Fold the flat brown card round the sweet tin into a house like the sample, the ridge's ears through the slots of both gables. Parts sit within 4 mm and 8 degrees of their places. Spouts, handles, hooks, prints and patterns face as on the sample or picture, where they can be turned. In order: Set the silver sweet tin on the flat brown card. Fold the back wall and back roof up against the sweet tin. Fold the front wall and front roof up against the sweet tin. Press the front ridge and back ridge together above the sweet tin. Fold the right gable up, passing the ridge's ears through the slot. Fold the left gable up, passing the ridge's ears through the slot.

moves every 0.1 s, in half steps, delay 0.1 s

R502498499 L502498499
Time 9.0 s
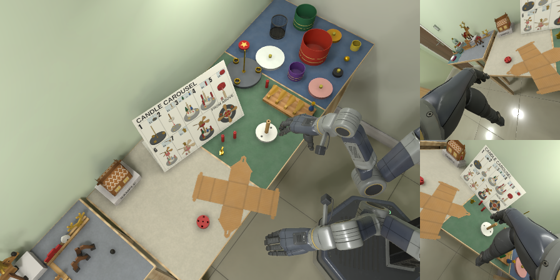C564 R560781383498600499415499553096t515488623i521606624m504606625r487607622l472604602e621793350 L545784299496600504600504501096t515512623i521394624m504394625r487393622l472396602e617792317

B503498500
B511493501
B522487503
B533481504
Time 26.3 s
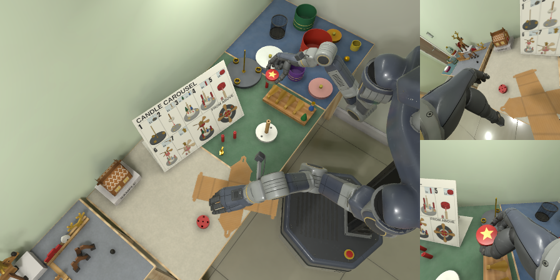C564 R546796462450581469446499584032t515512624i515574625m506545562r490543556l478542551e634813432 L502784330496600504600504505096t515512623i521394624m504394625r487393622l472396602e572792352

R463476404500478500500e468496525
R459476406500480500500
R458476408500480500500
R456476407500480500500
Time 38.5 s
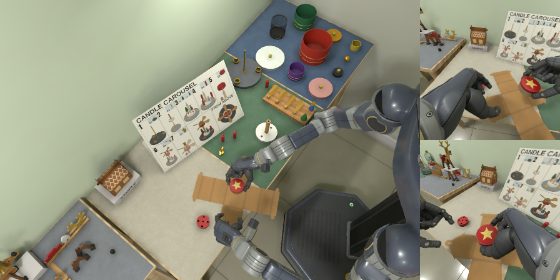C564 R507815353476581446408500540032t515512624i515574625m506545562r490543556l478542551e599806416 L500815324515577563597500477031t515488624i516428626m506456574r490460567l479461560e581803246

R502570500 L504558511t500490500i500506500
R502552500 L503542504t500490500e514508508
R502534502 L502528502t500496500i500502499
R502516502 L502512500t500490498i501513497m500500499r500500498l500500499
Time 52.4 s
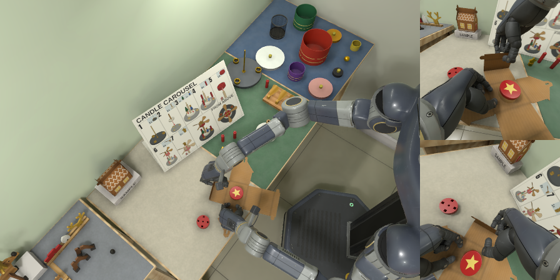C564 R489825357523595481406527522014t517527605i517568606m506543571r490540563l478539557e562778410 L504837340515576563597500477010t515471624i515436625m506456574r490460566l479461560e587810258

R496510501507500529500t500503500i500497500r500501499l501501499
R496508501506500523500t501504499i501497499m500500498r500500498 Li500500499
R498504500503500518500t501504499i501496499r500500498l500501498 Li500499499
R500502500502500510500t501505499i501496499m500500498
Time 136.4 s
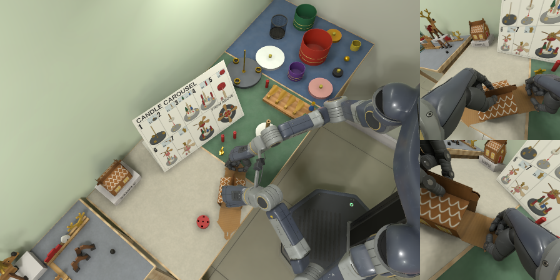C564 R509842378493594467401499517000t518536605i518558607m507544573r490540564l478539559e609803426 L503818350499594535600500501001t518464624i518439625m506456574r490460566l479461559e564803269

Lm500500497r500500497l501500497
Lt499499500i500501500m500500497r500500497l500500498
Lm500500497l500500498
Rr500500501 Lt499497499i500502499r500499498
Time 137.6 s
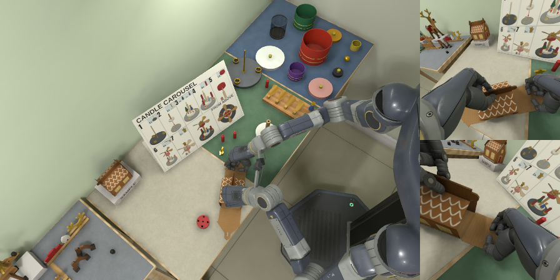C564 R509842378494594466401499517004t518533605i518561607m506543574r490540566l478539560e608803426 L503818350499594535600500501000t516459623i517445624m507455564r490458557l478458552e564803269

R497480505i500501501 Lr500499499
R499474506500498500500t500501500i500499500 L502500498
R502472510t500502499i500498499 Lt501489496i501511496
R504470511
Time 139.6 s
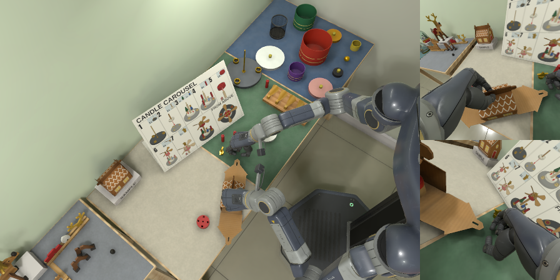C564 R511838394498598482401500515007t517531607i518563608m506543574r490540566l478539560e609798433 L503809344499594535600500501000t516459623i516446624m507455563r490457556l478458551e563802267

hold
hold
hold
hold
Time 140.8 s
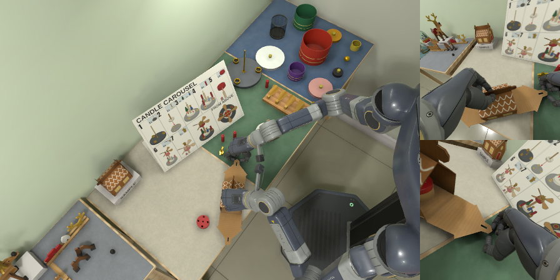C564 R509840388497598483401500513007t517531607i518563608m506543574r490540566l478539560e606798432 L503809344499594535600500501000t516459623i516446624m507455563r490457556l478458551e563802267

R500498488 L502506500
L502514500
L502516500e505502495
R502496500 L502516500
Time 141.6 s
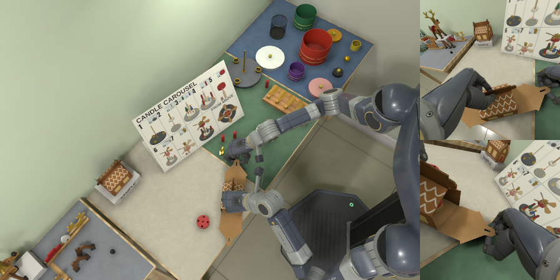C564 R509836385500598479401503510007t517531607i518563608m506543574r490540566l478539560e603797432 L503815344499594535600500501000t516459623i516446624m507455563r490457556l478458551e566803266

R496460478488486490500t501503498i501496498m500500499r500500499l501500499 L502504500
R496462476487486486500t501506497i501493497m500500497r500500497l501500497e456464516
R497468472489486482500t501505498i501495498
R497472468490486477500t500502500i500499500m500500497r500500497
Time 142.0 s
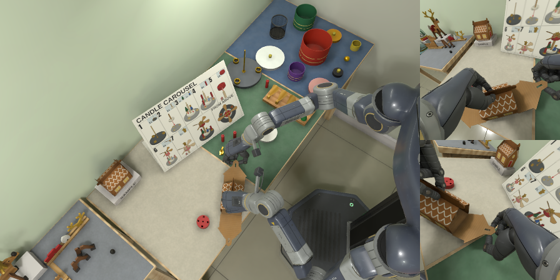C564 R508828379512595471401512499001t518535605i519558606m506543572r490540564l479539558e596791435 L503816344499594535600500501000t516459623i516446624m507455563r490457556l478458551e567804266

R494476463490492475500t500499501i500502501m500500497r500500497l501500497
R493482459492498475500m500500497l500501498
R495490458492506477500r499501498
R497496460490510479500
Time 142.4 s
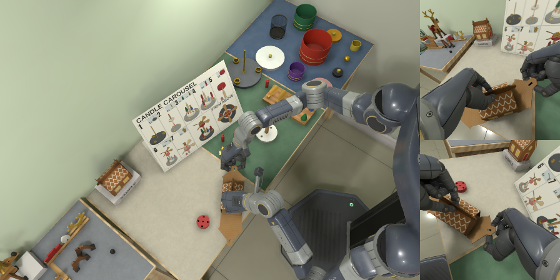C564 R507823371531589465405530493002t518535606i519559607m506543569r491540561l479539555e584785433 L503816344499594535600500501000t516459623i516446624m507455563r490457556l478458551e567804266

R499500468493512483500t500499500i500501500
R499500480496514490500m500500501r500501501l500500501
R500500490497510496500m500500502r500500502
Ri499501501r500500502l500500502
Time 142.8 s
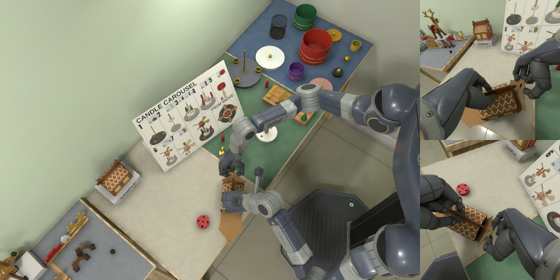C564 R507823364537583458409540500003t518534606i519560607m506543569r490541561l478540555e578784428 L503816344499594535600500501000t516459623i516446624m507455563r490457556l478458551e567804266

Rt500498501i499502501m500500505r500499505l500499504
Rm500500502
Rm500500502r500500502
Rm500501502r500500501l501500501 L504498499500500502500
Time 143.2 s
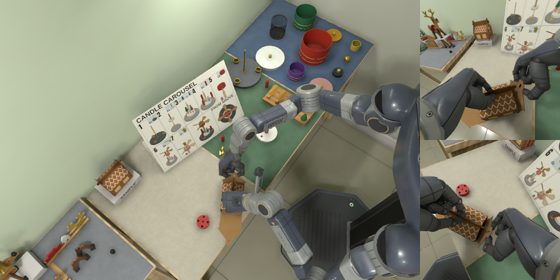C564 R507823364536583457409540501006t518532606i518562608m506543572r490540566l478539559e578784428 L503816344499594535600500501000t516459623i516446624m507455563r490457556l478458551e567804266

L504498499499500506500
L504500499499500508500
Rm500500501 L504500499501500506500
L504498497501500506500
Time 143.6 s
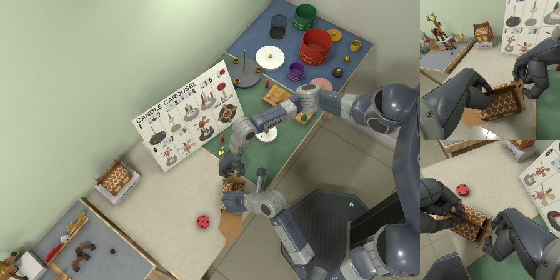C564 R507823364536583457409540501006t518532607i518563608m506544574r490540566l479539560e578784428 L504816344496594535600504501000t516459623i516446624m507455563r490457556l478458551e569805266

L504498499501500506500
L504500499501500504500
hold
hold
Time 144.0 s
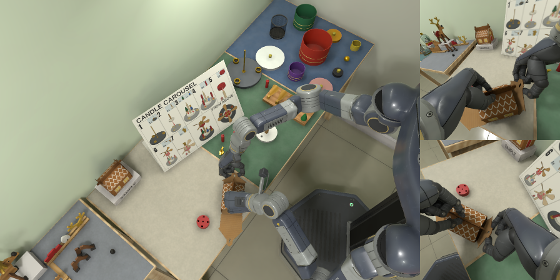C564 R507823364536583457409540501006t518532607i518563608m506544574r490540566l479539560e578784428 L504816344493593535600507501000t516459623i516446624m507455563r490457556l478458551e571806266

hold
Lt502489496
hold
L504498499
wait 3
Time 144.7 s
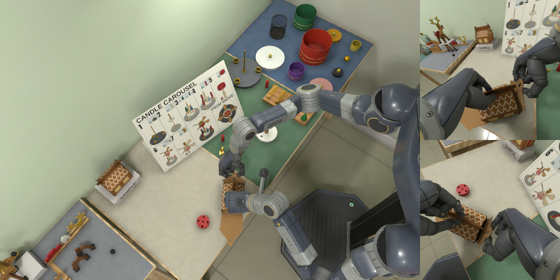C564 R507823364536583457409540501006t518532607i518563608m506544574r490540566l479539560e578784428 L504816344493593535600507501000t516459623i516446624m507455563r490457556l478458551e571806266

L504500499
hold
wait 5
R501498494
R502498486498502500500
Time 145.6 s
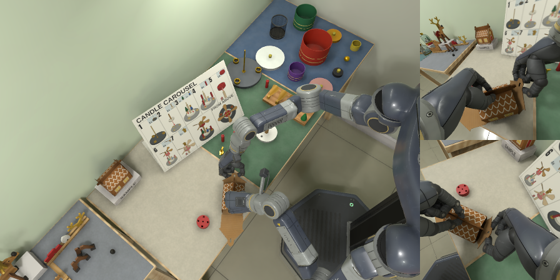C564 R507823364536583457409540501006t518532607i518563608m506544574r490540566l479539560e578784428 L505817344493593535600507501000t516459623i516446624m507455563r490457556l478458551e572807266

R502498486496506501500
R500498488496506501500
R500498490498506500500e498498498
R502500488498508500500e498498498
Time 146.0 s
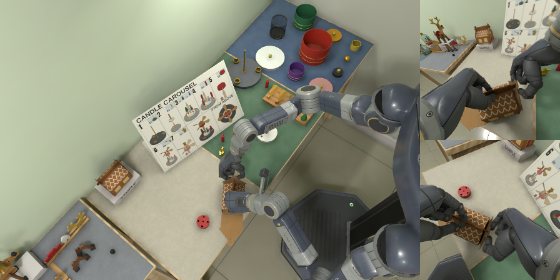C564 R507823361535582455408540503006t518532607i518563608m506544574r490540566l479539560e578785427 L505816344493593535600507501000t516459623i516446624m507455563r490457556l478458551e572807266

R502498488498508500500
R502498488498508498500 Lt502490496i502512495
R502498486498508500500 Lt503486495i503515494
R502498488498508500500 Lt503483493i503518492
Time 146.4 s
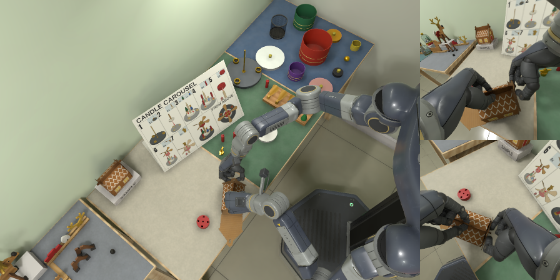C564 R506823359532581451409541508006t516532606i518563608m506544574r490540566l479539560e578785427 L505816344492593535600508501000t516458623i516446624m507455563r490457556l478458551e572806266

R503498491t502500500 Lt503480491i504521490
Lt503478490i502524487
R502498498 Lt503475487i501527484
R503498504i500499500 Lt505474487i504528484
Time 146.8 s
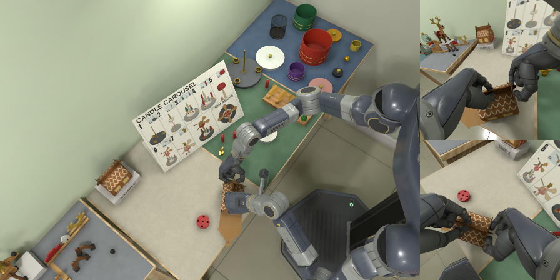C564 R506823358530581449409541511006t516532606i518563608m506544574r490540566l479539560e578786426 L504816343492593535600507502000t516457623i518446624m507455563r490457556l478458551e572806265

R503498508t503500500
R504498510 Lt506477489i505525487m500500499
R502500510t501500500 Lt505484493i503517492r500499499l500500499
R502500510t499500500 Lt504491496i502511495
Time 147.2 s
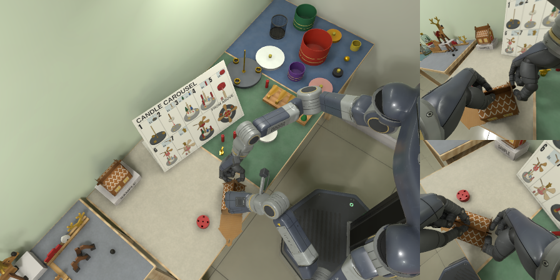C564 R507822359530581449409541510006t519531606i518562608m506544574r490540566l479539560e579786427 L505816344493593535600507501000t515457623i517446624m507455563r490457556l478458551e572806266

hold
R502498502
Rt499500500
hold
R502498502 Lt502492498i500508497
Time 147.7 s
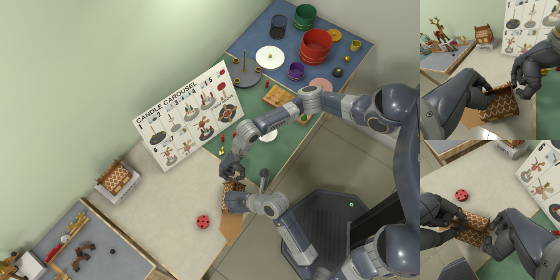C564 R507822361530581449409541510006t518532606i518562608m506544574r490540566l479539560e580786428 L505817344493593535600507501000t516459623i517446624m507455562r490456555l478458550e572806266

R504498510 Lt501497499i500503499
R503496516500500502500 Lt500501500i500499500
R503486518501502506500 Lt500502500i500498500
R503474516502502512500 L502496500t500503500i500497500
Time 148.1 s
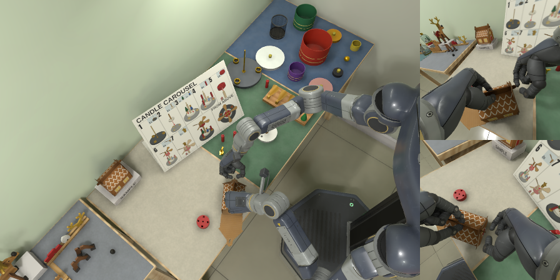C564 R507822363529581450409540511006t517532606i518562608m506544574r490540566l479539560e581786428 L505816344493593535600507501000t516460623i517445624m507455562r490456555l478458550e572806266

R502466510505502515500 L502480500t500504500i500496500
R501460506505502515500e507492515 L502464498t500509501i499491501m500501505r500502504l501502502
R501458506505504517500e505490515 L502458488500502500500t500509501i499493501m500501504r500504505l501502505
R503458504505504517500e506492513 L500462476498504498500t500508501i499494501m500501508r500502505
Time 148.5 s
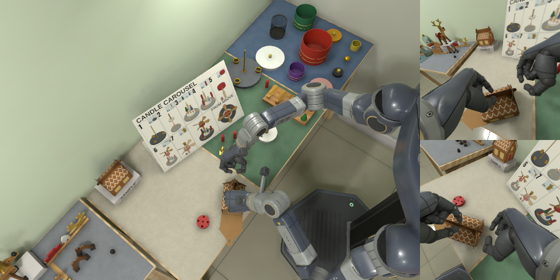C564 R506814366519585452405529514006t517532606i518562608m506544574r490540566l479539560e583786431 L505811344493593535600507501005t515466624i516438625m507456565r490458557l478459551e569805266

R501458496507504517500 L495482448495504497500m500500503r500503504l500501506
R500462488509506519500 L493506422493508495500m500502504r500502503e524500461
R502470475509510517500 L490520406493510493500i499499500m500501504r500501503l500500504
R502476465510510512500 L489524400490508491500r500500502
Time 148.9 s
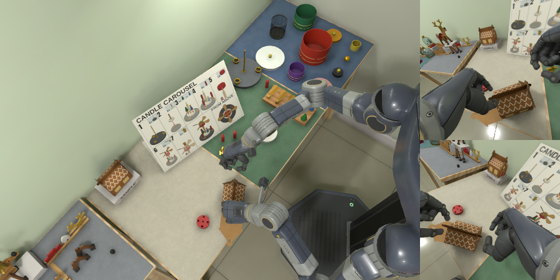C564 R506806365504590456403514519006t517532606i518562608m506544574r490540566l479539560e584784433 L503809330497595531600504496011t515472624i516434625m507457570r490461563l478461558e570804260

R500484462510510510500 L492534402489506494500
R499490460510512509500 L493546410488504498500m499499501r500499501l501500501e549510478
R501492459510512509500 L495550422488502500500m499499501r500499501
R502492463507510507500 L496548430488500500500r500499501
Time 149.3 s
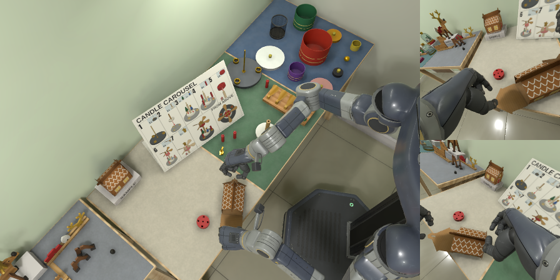C564 R505803356494593463404505528006t517532606i518562608m506544574r490540566l479539560e578783429 L501818309501597524600501492012t515472624i515433625m506457573r490461565l479461560e581806254

R501494471505508505500 L497538448490500500500m500499501r500499501
R501496482505506503500 L499526468494500501500r500500501
R501498492 L500512486
hold
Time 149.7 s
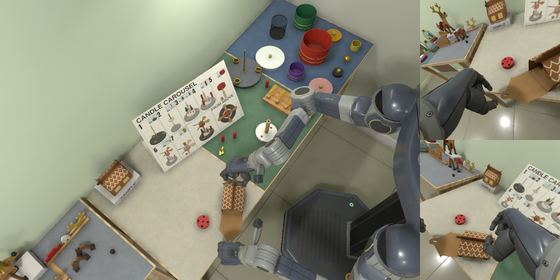C564 R505802351489594468406500534006t517532606i518562608m506544574r490540566l479539560e572782423 L500826299501598518600500492013t515472624i515433625m506457574r490460566l479461560e589809254

R502500500500500502500
hold
L502498500
R502498502
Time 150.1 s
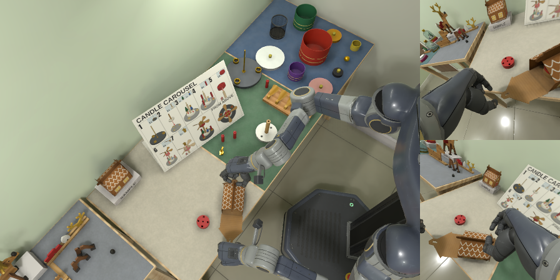C564 R505802351488594468406499534006t517532606i518562608m506544574r490540566l479539560e572782423 L500826298501598518600500492013t515472624i515433625m506456574r490460566l479461560e589809254

hold
Lt500501500i500498500
Lt499510502i499489502
Lt499523502i499475502
Lt500533499i500468499
Lt501530497i501473496
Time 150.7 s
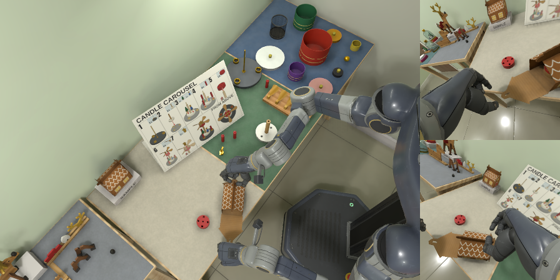C564 R505802351488594468406499534006t517532606i518562608m506544574r490540566l479539560e572782423 L500826298501598518600500492028t514482626i514421628m506456574r490460566l479461560e589809254

hold
Lt500509498
hold
hold
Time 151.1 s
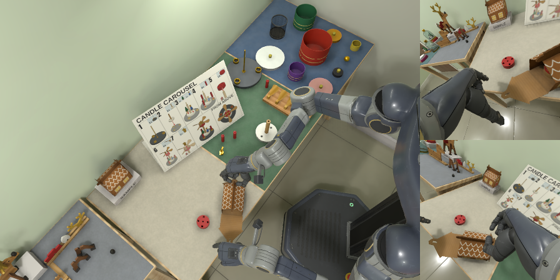C564 R505802351488594468406499534006t517532606i518562608m506544574r490540566l479539560e572782423 L500826298501598518600500492071t515512623i515396624m506456574r490460566l479461560e589809254

Rt500499501i499502502
Rt501494508i498510511
Rt501481516i496526517
Rt501464516i497535514
Rt500465509i500529505
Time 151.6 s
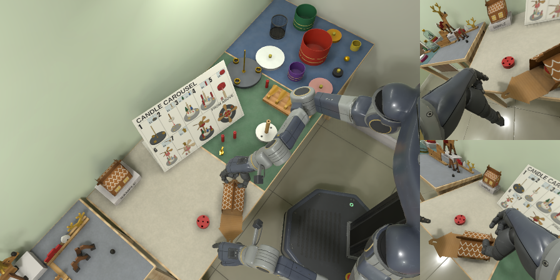C564 R505802351488594468406499534027t518520619i514580623m506544574r490540566l479539560e572782423 L500826298501598518600500492071t515512623i515396624m506456574r490460566l479461560e589809254

Rt497476502
Ri502507498
Rt497496499i500506498
hold
